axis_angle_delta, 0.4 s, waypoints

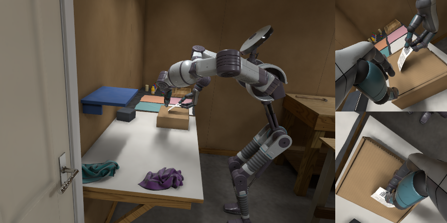R 590 -36 999, 89 -1 -45, -45 1 -89, 0, tips 22 48 153, 30 65 154, 6 63 154. L 691 125 1042, 0 -21 -98, -1 98 -21, 30, tips 21 -33 153, 30 -83 154, 6 -84 154. Base. Camera 603 1715 1509, 5 -95 -32, -99 -7 7

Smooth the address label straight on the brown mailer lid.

right position: 0.3 0.0 -0.2; thumb: 0.2 0.7 -0.2; index: 0.0 -0.4 -0.2; middle: 0.0 -0.2 -0.1
left position: 0.0 0.0 0.0; gripper: 3.0; thumb: 0.0 0.0 0.0; index: 0.0 0.0 0.0; middle: 0.0 0.1 0.0
base: 0.0 0.0 0.0
